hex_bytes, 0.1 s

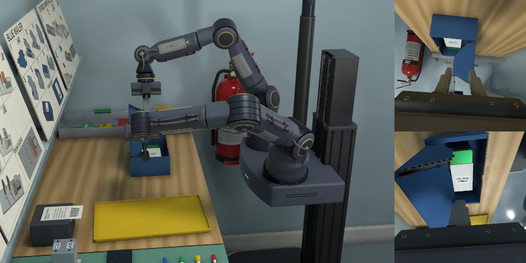R -188 663 1840, 4 94 -34, 99 0 13, 0. L -188 670 1630, -10 52 85, -99 0 -12, 34. Base. Camera 1641, 0 37 93, 100 0 0

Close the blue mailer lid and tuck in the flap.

7BD807740800800800FFF800800800800800800B1F800800800
